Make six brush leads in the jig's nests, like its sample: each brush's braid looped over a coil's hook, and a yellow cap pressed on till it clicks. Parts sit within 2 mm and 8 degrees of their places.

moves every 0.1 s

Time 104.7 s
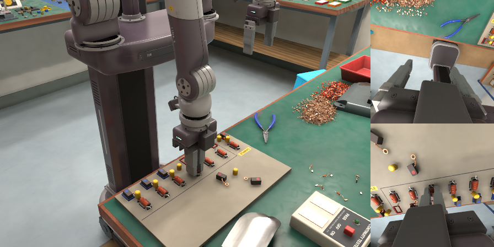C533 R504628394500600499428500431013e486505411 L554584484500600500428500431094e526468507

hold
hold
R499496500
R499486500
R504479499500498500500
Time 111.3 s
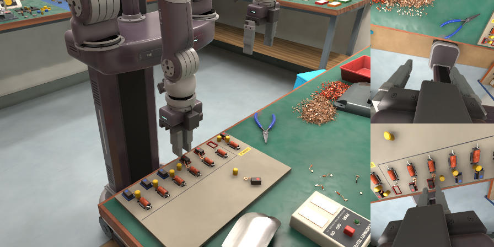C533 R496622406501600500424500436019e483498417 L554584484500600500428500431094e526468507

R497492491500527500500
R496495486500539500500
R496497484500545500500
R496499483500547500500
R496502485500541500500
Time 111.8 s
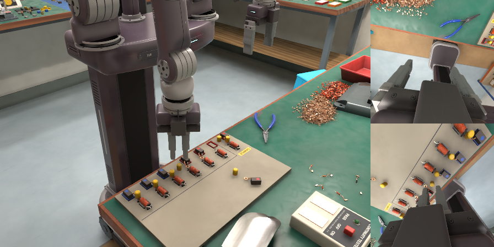C533 R495620397500600500400500504019e480496413 L554584484500600500428500431094e526468507

R497503489500532500500
R498502494500519500500
R499500498500508500500
hold
R499499501
hold
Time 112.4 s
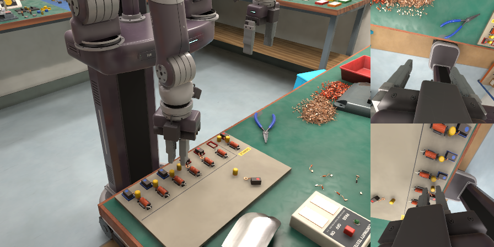C533 R494621395500600500404500528019e479498411 L554584484500600500428500431094e526468507

R499503501
R499508501
R499510500
R500510500
R500507501
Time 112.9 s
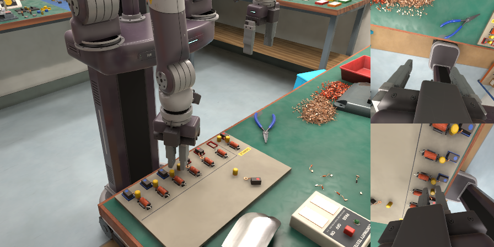C533 R494625395500600500404500528019e480501409 L554584484500600500428500431094e526468507

R499504501
hold
hold
R500500500499500500488
hold
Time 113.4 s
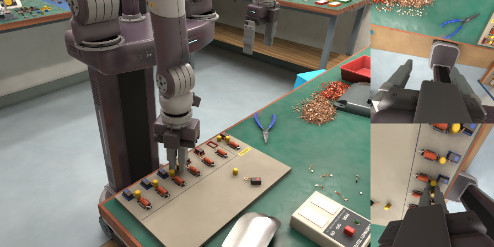C533 R494627395500600500404500528011e481502409 L554584484500600500428500431094e526468507

R500500501500500500500
R500493501
R499483501
R504481502
R512488505
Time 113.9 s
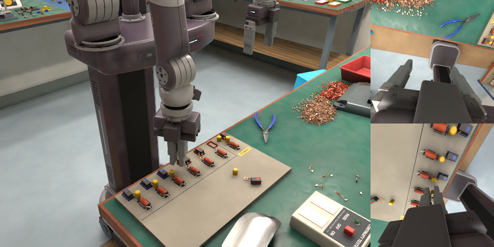C533 R495622395500600500404500528011e479498411 L554584484500600500428500431094e526468507

R515497505
R510502503
R505502501
hold
R499500501
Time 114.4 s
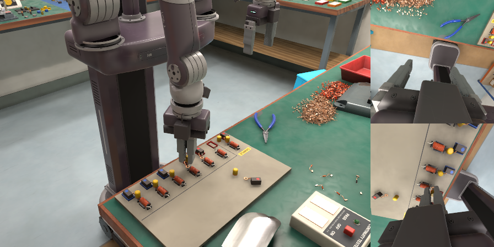C533 R499622397500600500404500528011e482498413 L554584484500600500428500431094e526468507

hold
hold
R499500500
R499501500
R499502501
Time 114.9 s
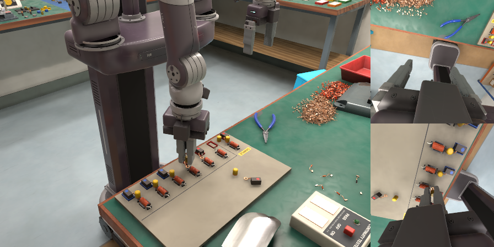C533 R499622397500600500404500528011e482499413 L554584484500600500428500431094e526468507

R499502501
R500502500
R500502500
R500502500
R499502501
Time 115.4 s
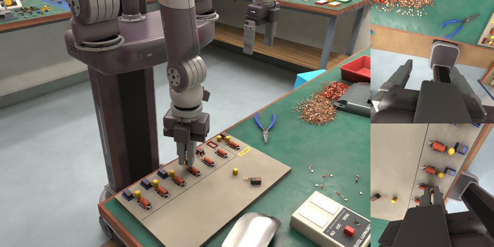C533 R499624396500600500404500528011e483500412 L554584484500600500428500431094e526468507

R499502501
R499503501
hold
R499501500
hold
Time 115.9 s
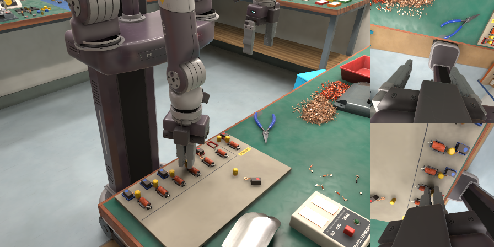C533 R499625396500600500404500528011e483501412 L554584484500600500428500431094e526468507

hold
R500499501500500500510
R500499501500500500508
hold
R499497500
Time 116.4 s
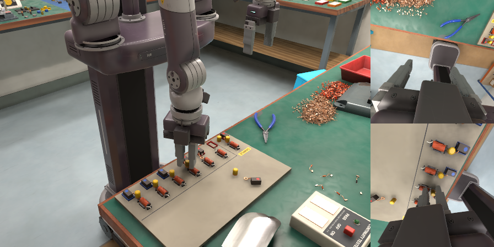C533 R499625397500600500404500528019e483501412 L554584484500600500428500431094e526468507

R499492500
R503492500
R510496500
R511500500
R506503500
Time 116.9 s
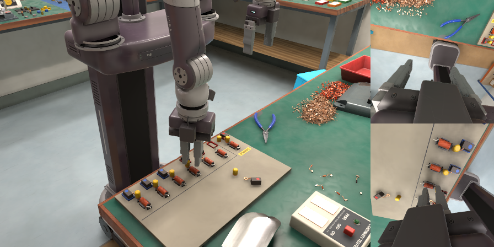C533 R503623396500600500404500528019e484500413 L554584484500600500428500431094e526468507

R500503501
hold
hold
hold
hold
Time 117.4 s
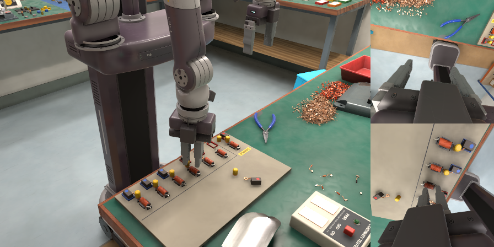C533 R503624396500600500404500528019e485501413 L554584484500600500428500431094e526468507

R499502500
R499505500
R499508501
R499509501
R499510501
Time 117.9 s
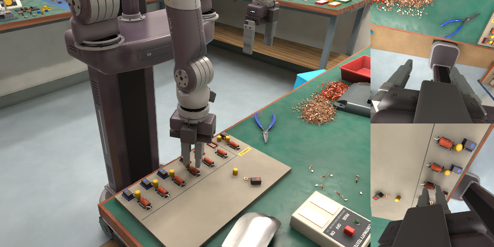C533 R503624396500600500404500528019e485502412 L554584484500600500428500431094e526468507

R498511500
hold
hold
hold
hold
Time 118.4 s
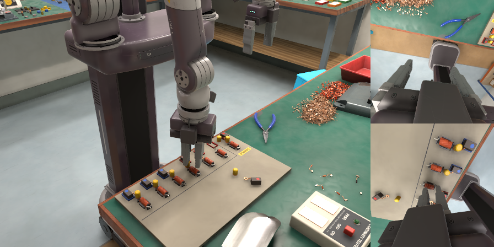C533 R503624396499600500404499528019e485502412 L554584485500600500428500431094e526468507

R499502501
R499494502500501499500
R504488510499509499500
R511485520499520499500
R519489533500532500500
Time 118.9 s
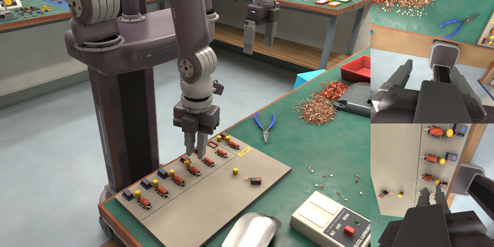C533 R506620402500600500412500547019e485498417 L554584484500600500428500431094e526468507

R524493542500542500500
R527498546500547500500
R526502545501546499500
R521505538501538499500
R515506528500527499500
